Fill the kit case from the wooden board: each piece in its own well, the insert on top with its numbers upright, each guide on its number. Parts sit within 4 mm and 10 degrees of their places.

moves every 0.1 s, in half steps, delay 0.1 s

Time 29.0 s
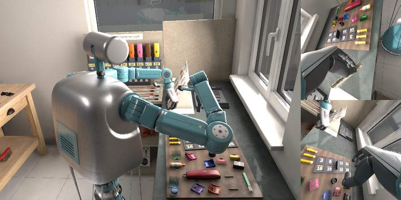C526 R555648521500600500550500586025t516519607i516575607m506544574e552631435 L519687602475594524434465567000t516461623i521448625m504448625e447624602

Le508460499
L500500500500502500500e509462495
Le510462492
Le512466492
Le511466490
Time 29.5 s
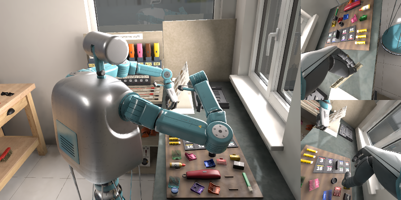C526 R555648521500600500550500586025t516519607i516575607m506544574e552631435 L518687602475594524435465567000t516461623i521448625m504448625e450614600

Le512468487
L500498500e514472486
Le507484491
hold
hold
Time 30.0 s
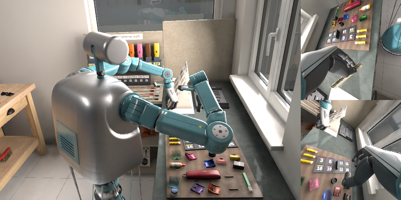C526 R555648521500600500550500586025t516519607i516575607m506544574e552631435 L518687602475594524435465567000t516461623i521448625m504448625e452608598

hold
hold
B502502496
B509510483
B518520465
B527528449
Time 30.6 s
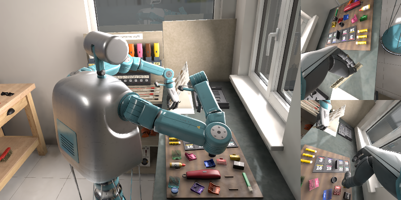C526 R556648520500600500555500584025t516519607i516575607m506544574e548631434 L524686602476594526438465570000t516461623i521448625m504448625e457608602

B532533441
B533534439
B530531443
B524525454
B515516471
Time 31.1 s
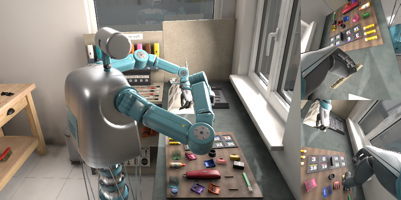C526 R560648517500600500571500570025t516519607i516575607m506544574e534631433 L546687604482594530454465582000t516461623i521448625m504448625e481608617

B506508487
B504508488
B508519474
B515532455
B520541443
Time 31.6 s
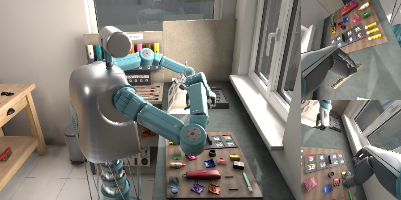C526 R559648514500600500578500563025t516519607i516575607m506544574e525631435 L554687603485594532463465586000t516461623i521448625m504448625e490608623

B522544438
B522542440
B518536449
B513526463
B506513481
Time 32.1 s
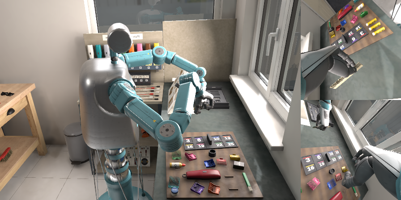C526 R556648513500600500589500546025t516519607i516575607m506544574e506631441 L568687601491594534480465592000t516461623i521448625m504448625e509608632

B502508489
B502514481
B504528463
B507540448
B509547439
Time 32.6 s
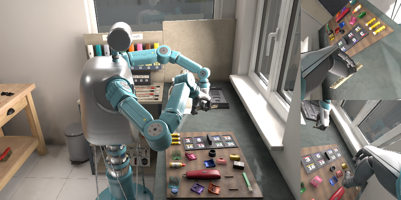C526 R550648511500600500593500536025t516519607i516575607m506544574e493631445 L572687597495594535491465593000t516461623i521448625m504448625e517608635

B509548438
B508544443
B506535455
B504522471
B502509487
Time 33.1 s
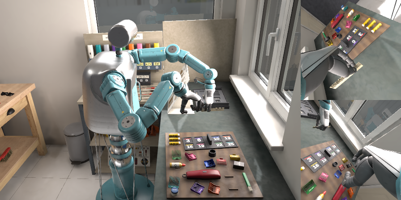C526 R540648512500600500598500519025t516519607i516575607m506544574e474631456 L577687592502594535508465593000t516461623i521448625m504448625e529608639

B499508487
B497519473
B496534456
B495545444
B495549438
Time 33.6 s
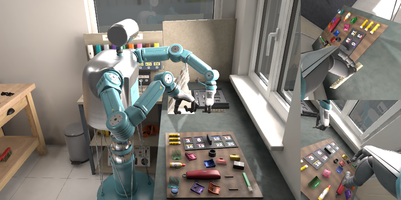C526 R530648512500600500600500506025t516519607i516575607m506544574e456631467 L577687588506594534520465592000t516461623i521448625m504448625e536608641

B496547439
Lt500489496m500503499 B496540448
B497529462
B498515480
B498508489
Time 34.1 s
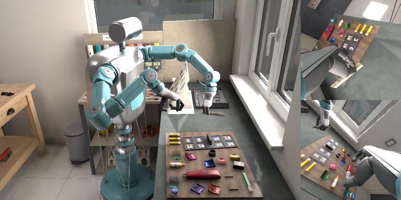C526 R516648517500600500599500489025t516519607i516575607m506544574e435631484 L575687583512594533535465587000t515461623i521448625m504447625e544608642

B494512482
B489525464
B485537449
B483544440
B482545438
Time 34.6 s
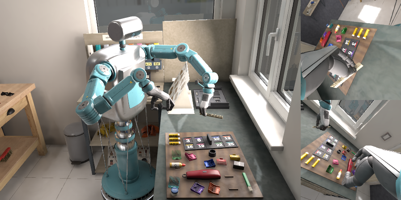C526 R501648522500600500597500475025t516519607i516575607m506544574e416631502 L569687579517594531547465581000t515461623i521448625m504447625e547608642

B483542442
B487533454
B492521470
B497508488
hold
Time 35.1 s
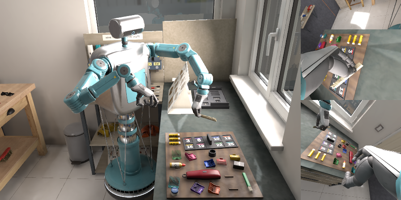C526 R486648531500600500592500461025t516519607i516575607m506544574e400631523 L562687577521594528558465573000t515461623i521448625m504447625e549608642

hold
hold
Lm500505498
hold
hold
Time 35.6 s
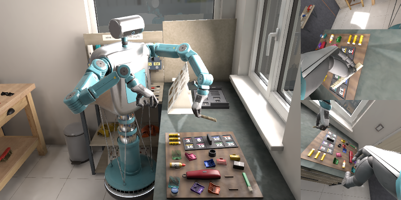C526 R486648530500600500592500461025t516519607i516575607m506544574e400631522 L562687577521594528558465573000t515461623i521448625m504448625e549608642

L504504524498512501500e520502527
L511506554495524504500e543508555
L519510582494534506500e554510587
L522512603492542507500e555510599
L523514613493546509500e545508603
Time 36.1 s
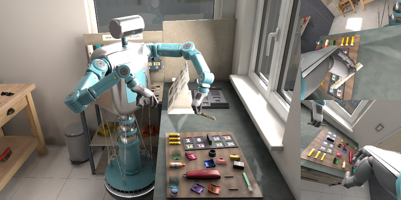C526 R486648530500600500592500461025t516519607i516575607m506544574e400631522 L565689592523595519575470559000t515461623i521448625m503448625e559610659

L522512615493544511500e535508598
L522514613495540510500e526510590
L523516613496538512500e518514587
L523514613496534512500e513514583
L522514615497532514500e506514583
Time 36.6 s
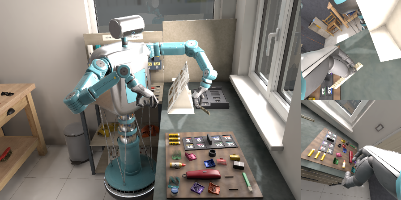C526 R486648530500600500592500461025t516519607i516575607m506544574e400631522 L571692621518598505594481530000t515461623i521448625m503448625e566612684

L522514613497530514500e502514576
L523514611498528513500e497512569
L523512611498524513500e495510563
L522512613498522513500e494512560
L522512613498520513500e491510557
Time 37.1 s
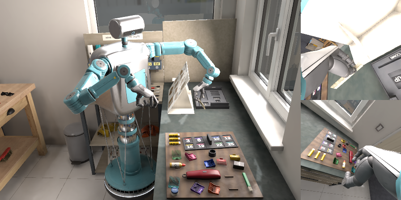C526 R486648530500600500592500461025t516519607i516575607m506544574e400631522 L576696651506600499600494507000t515461623i521448625m503448625e565615702

L522510613501518515500
L521508611501514515500
L522508609501510515500
L521520605501510515500
L519536595500508513500
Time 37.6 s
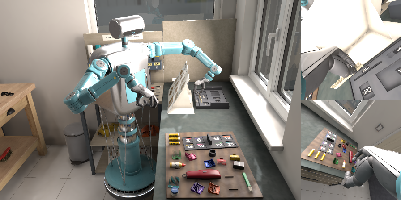C526 R486648530500600500592500461025t516519607i516575607m506544574e400631522 L581698677494600498600506496000t515461623i521448625m503448625e562618713

L512548564501506508500
L507548531501502504500
L503530508
L501512502
hold
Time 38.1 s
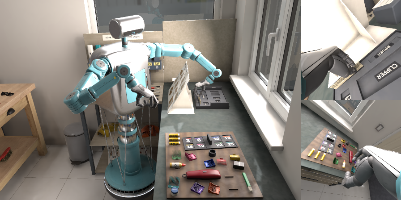C526 R486648530500600500592500461025t516519607i516575607m506544574e400631522 L583708689488599498599512493000t515461623i521448625m503448625e562625712

hold
hold
L497498497503506497500t500490496m501505497
L495498493505510496500
L496500495503508497500
L499500498
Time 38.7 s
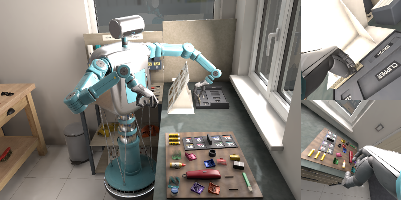C526 R486648530500600500592500461025t516519607i516575607m506544574e400631522 L582708688490600501599510488000t515461623i521448625m504448625e562624712

hold
hold
hold
L500502500502502499500
L502504499506504498500
L501506497505504496500
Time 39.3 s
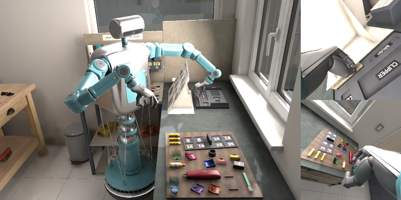C526 R486648530500600500592500461025t516519607i516575607m506544574e400631522 L582708688491600501599509487000t515461623i521448625m504448625e562624712

L499508498503502497500
L500508500
L500508500
L500510500
L500500500
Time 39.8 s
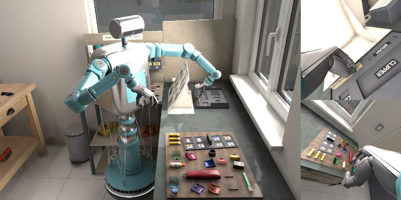C526 R486648530500600500592500461025t516519607i516575607m506544574e400631522 L582710688493600504599508486000t515461623i521448625m504448625e562625711

hold
hold
hold
hold
hold
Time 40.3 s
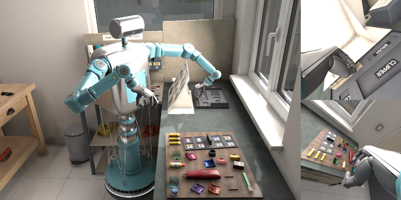C526 R486648530500600500592500461025t516519607i516575607m506544574e400631522 L582710688493600504599508486000t515461623i521448625m504448625e562625711

hold
L498498501
L496498501
L496500501
L498504501
L500506500
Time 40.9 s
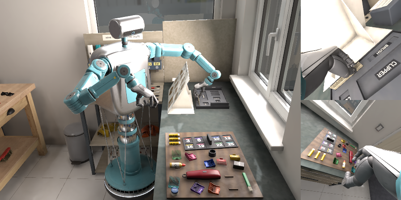C526 R486648530500600500592500461025t516519607i516575607m506544574e400631522 L581710688493600504599508486000t515461623i521448625m504448625e562625711

L499508498
L500510500
L500500500
hold
hold
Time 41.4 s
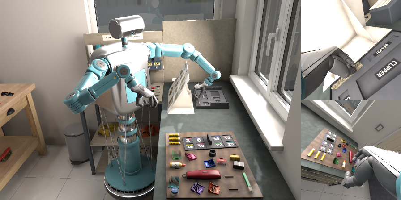C526 R486648530500600500592500461025t516519607i516575607m506544574e400631522 L582710688493600504599508486000t515461623i521448625m504448625e562625711

hold
hold
hold
hold
L499498498
L499498496500498500500
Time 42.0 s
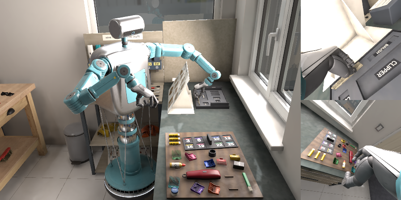C526 R486648530500600500592500461025t516519607i516575607m506544574e400631522 L581710688493600504599508486000t515461623i521448625m504448625e562625711

L501500497
L499506498
L500506500
hold
hold
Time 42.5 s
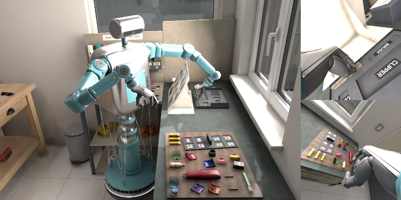C526 R486648530500600500592500461025t516519607i516575607m506544574e400631522 L581711688493600504599508487000t515461623i521448625m504448625e562626711

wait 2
Lt500490497i499508497
hold
L500504500
hold
L500502500501500502500
hold
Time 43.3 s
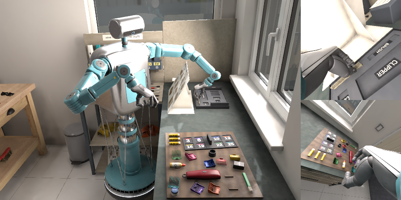C526 R486648530500600500592500461025t516519607i516575607m506544574e400631522 L581711688492600504599508487000t515461623i521448625m504448625e562626710

hold
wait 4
L500502500
hold
hold
Lt500491497i500507497m500504498
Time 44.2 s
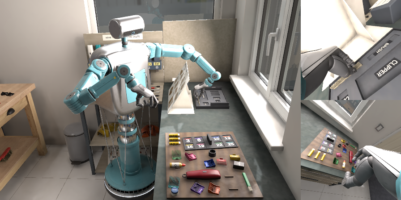C526 R486648530500600500592500461025t516519607i516575607m506544574e400631522 L581712688492600504599509487000t515461623i521448625m504448625e562626710

Lt500496499i500503499m500502499
Lt500501500i500499500m500499500
Lt500501500
Lt500502500i500498500m500498500
Lt500502500i500498500m500498500
hold
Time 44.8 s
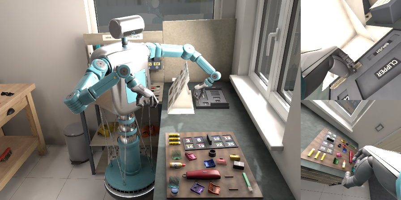C526 R486648530500600500592500461025t516519607i516575607m506544574e400631522 L581712688492600504599509487002t515463624i521446625m504447625e562626710

Li500497500m500496500
Li500497500
Lm500497500
hold
hold
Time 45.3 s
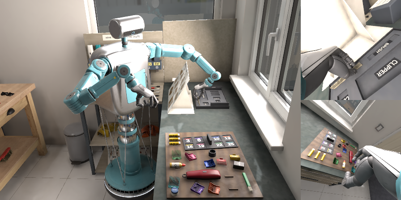C526 R486648530500600500592500461025t516519607i516575607m506544574e400631522 L581712688492600505599509487008t515465624i521442625m504442625e562626710

R502516487500508500500 L499478498500498500500t500500501
R504536469500518500500 L500454494500494500500
R503556450500528500500 L498428477500482500500
R505570437500532500500 L495418457500470500500t500503500i500497500m500497500
R505578430500532500500 L492420437499456498500t500509500i500491500m500491500e497466520
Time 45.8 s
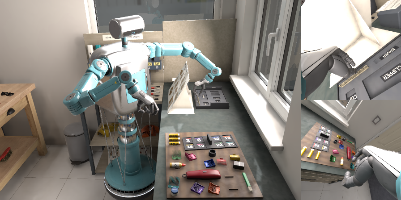C526 R487657523500600500585500448025t516519607i516575607m506544574e399633523 L581701685492600504600508496008t515465625i521442625m504441625e561622713

R504580428500530500500 L492428424499444498500t500511500i500490500m500490500e494468519
R500580430497524499500 L493434415499442498500t500508500i500492500e496474512
R498580429497520499500 L497436414499444498500
R498578429500518500500 L497434416499448498500
R497574431500514500500 L496430418500450500500
